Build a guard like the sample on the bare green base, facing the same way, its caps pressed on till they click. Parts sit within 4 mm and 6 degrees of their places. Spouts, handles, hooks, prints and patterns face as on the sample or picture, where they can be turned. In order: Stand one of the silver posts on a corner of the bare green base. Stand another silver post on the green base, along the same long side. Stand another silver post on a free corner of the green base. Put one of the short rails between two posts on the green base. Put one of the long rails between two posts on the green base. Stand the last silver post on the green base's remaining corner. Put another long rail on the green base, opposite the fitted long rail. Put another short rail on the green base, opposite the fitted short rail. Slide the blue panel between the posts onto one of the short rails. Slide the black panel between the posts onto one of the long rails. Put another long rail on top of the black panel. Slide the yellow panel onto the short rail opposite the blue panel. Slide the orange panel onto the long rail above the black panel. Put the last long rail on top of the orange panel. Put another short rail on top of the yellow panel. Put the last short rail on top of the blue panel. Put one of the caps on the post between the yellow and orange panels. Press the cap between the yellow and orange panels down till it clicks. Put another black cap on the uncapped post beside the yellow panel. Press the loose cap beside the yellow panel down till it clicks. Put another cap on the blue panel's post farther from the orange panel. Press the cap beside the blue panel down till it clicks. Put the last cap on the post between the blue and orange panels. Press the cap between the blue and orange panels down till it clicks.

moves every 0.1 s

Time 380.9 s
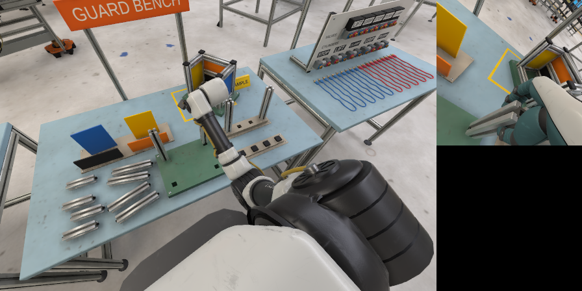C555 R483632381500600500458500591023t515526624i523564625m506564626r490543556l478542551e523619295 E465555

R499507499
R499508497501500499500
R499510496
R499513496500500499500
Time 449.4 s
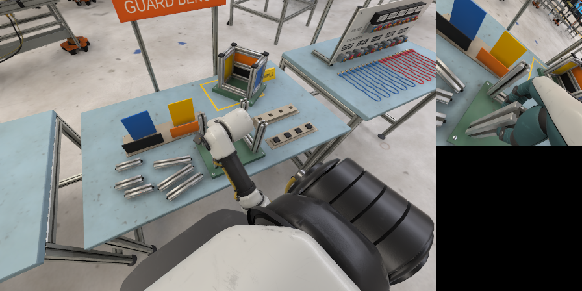C555 R497631348501600501458500591023t515526625i524564626m506564625r490543556l478542551e537628268 E465555

hold
hold
hold
R501500500
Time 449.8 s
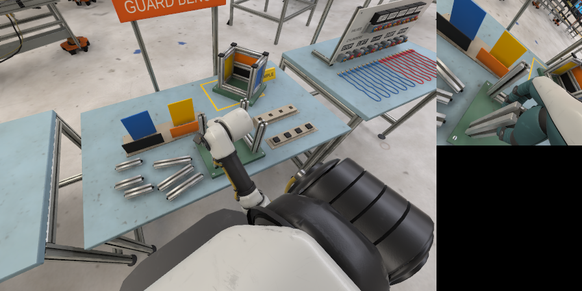C555 R497631348501600501458499591023t515526625i524564626m506564625r490543556l478542551e537628268 E465555

R502503501
R502507501
R500508501
R498509499500499499500
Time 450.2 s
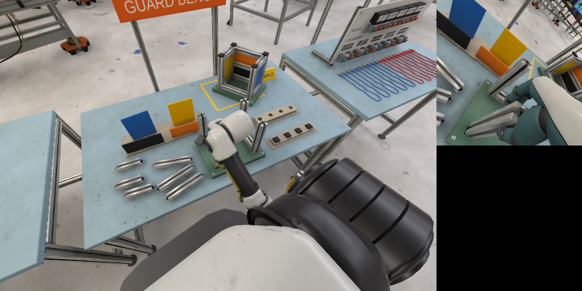C555 R498633349500600501458499591023t515526624i524564625m506564625r490543556l478542551e540628268 E465555

R497511498500498498500
R496514498499498498500
R497516498499498498500
R498513499
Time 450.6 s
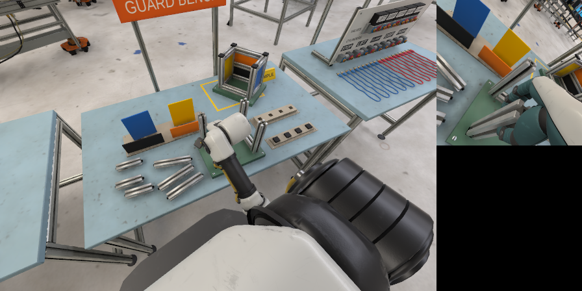C555 R497636349502600502455499590022t515526624i524564625m506563625r490543556l478542551e539628267 E465555

hold
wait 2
R500505499
R500502499
R499497499
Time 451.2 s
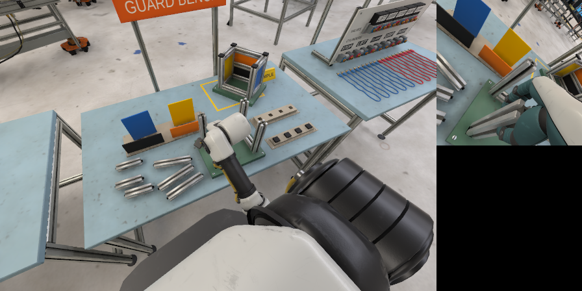C555 R497636349502600502455499589022t515526624i524564625m506563625r490543556l478542551e538628267 E465555

R499492498m500494498
R499487498
R499484499
R498485499
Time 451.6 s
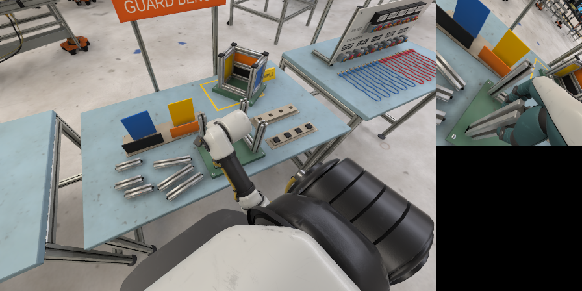C555 R497632348503600501455500589023t515526624i524564625m506564625r490543556l478542551e537628268 E465555

R498487499
hold
hold
hold
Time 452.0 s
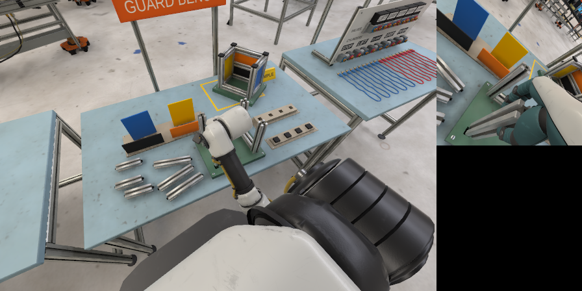C555 R497630348503600501455500589023t515526624i524564625m506564625r490543556l478542551e536628269 E465555

R499501500
R499504500
R498508500
R498509500
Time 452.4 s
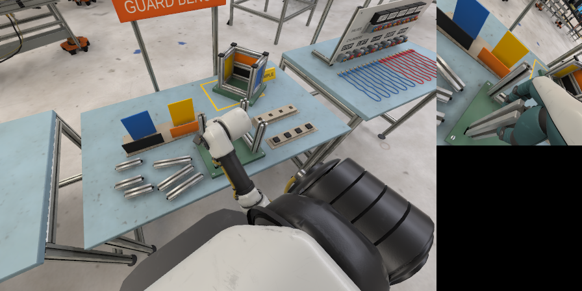C555 R497632349503600501455500589023t515526624i524564625m506564625r490543556l478542551e536628268 E465555

R499509500
R499509499
R500509499
R500509498501500500500
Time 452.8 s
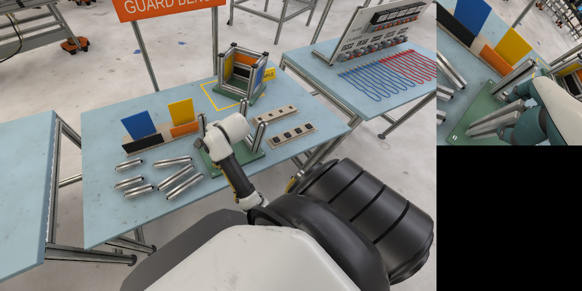C555 R497637349503600501455500589023t515526624i524564625m506564625r490543556l478542551e538628266 E465555

R501508498501500501500
R501507497
R501503498
hold
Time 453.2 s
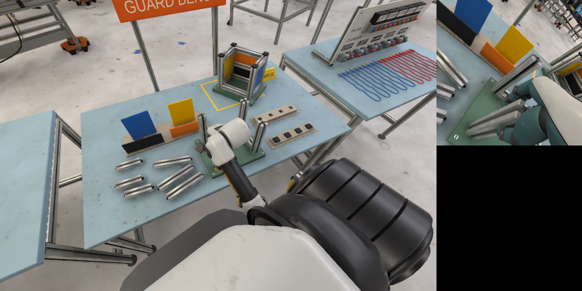C555 R497640348501600502455499589023t515526624i524564625m506564625r490543556l478542551e540628263 E465555

hold
Rt501514496i499492498m500495498
Rt500505499i499497499m500498499
Rt500499500i500501500m500501500
Rt500497500i500503500m500503500
Rt500495500i500505500m500505500
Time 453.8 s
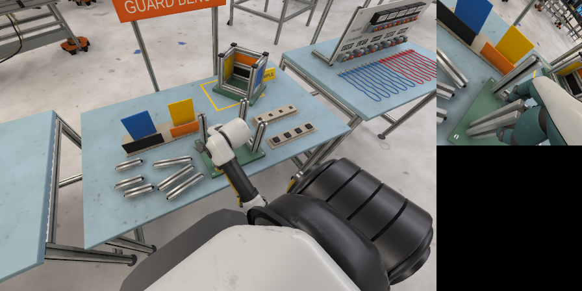C555 R498640348502600502455499589027t515524625i524566625m506566625r490543556l478542551e540628264 E465555

Rt500488500i500514500m500515500r500498504l500498504
Ri500512500m500512500r500499503l500499503
Rt500495500i500507500m500507500r500498507l501498506
Rr500499504
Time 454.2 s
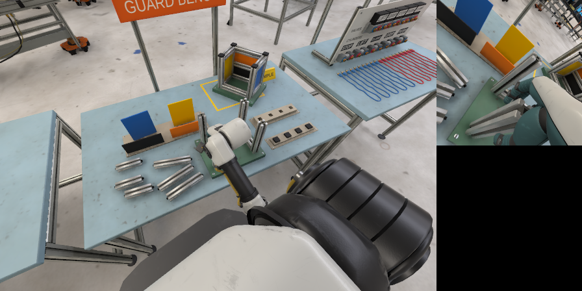C555 R498640348502600502455499589050t515513625i524579625m507579626r490542560l478540555e540628263 E465555

R498496500t500502500r500500504l500500503
R499492500r500500502l500500502
R499485499r500500502l500500502
R499479499
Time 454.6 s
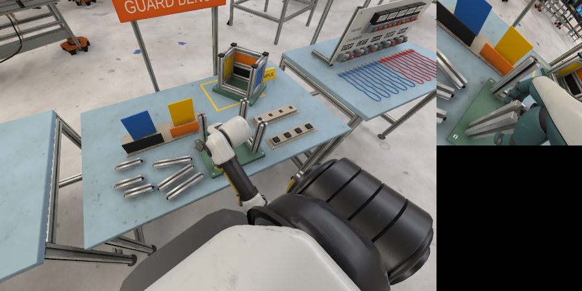C555 R498638348502600502455499589048t515515625i524578626m507579626r490541564l478539559e540628265 E465555

R499473499r500499501
R499470500r500499501
R499469500
R499470500
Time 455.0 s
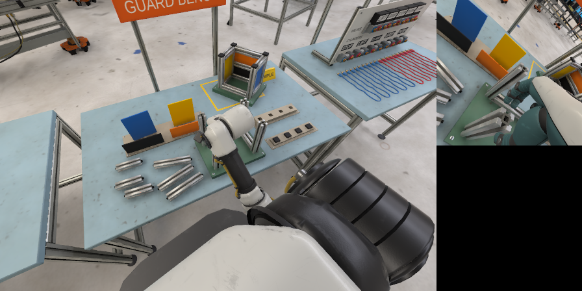C555 R498627348502600502455499589048t515515625i524578626m507579626r490540566l478539559e537627271 E465555

R498474499
R498481499
R498489499
hold
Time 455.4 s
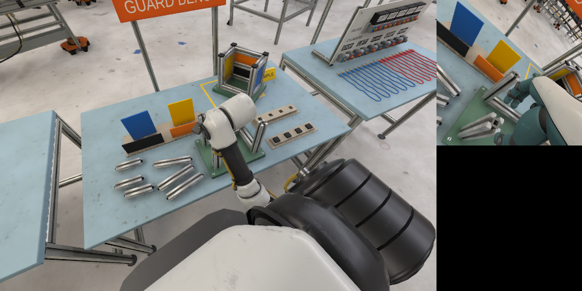C555 R498619348502600502455499589048t515515625i524578626m507579626r490540566l479539559e534627277 E465555

hold
hold
B499502499
B498509496
